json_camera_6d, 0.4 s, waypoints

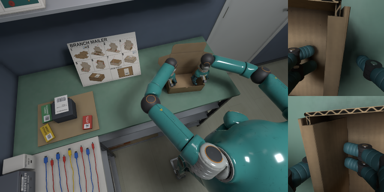R 382 -100 1101, 9 46 89, -99 12 3, 20, tips 0 -20 145, 12 17 145, -12 18 145. L 159 -78 1102, 3 45 89, -99 16 -5, 56, tips 0 37 145, 12 -37 146, -12 -34 146. Base. Camera 959, 1 -46 -89
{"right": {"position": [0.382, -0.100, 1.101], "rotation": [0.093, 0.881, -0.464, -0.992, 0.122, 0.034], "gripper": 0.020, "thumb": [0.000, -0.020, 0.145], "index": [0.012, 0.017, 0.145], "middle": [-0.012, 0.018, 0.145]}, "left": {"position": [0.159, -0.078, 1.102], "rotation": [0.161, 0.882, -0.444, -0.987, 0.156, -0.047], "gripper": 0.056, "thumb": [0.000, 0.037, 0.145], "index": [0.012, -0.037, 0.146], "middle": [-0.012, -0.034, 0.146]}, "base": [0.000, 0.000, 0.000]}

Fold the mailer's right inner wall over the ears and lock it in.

{"right": {"position": [0.381, -0.101, 1.100], "rotation": [0.098, 0.881, -0.462, -0.995, 0.101, -0.019], "gripper": 0.000, "thumb": [0.000, 0.008, 0.131], "index": [0.012, -0.002, 0.138], "middle": [-0.012, -0.002, 0.138]}, "left": {"position": [0.154, -0.071, 1.111], "rotation": [0.162, 0.880, -0.447, -0.987, 0.144, -0.075], "gripper": 0.052, "thumb": [0.000, 0.038, 0.145], "index": [0.012, -0.025, 0.146], "middle": [-0.012, -0.038, 0.147]}, "base": [0.000, 0.000, 0.000]}
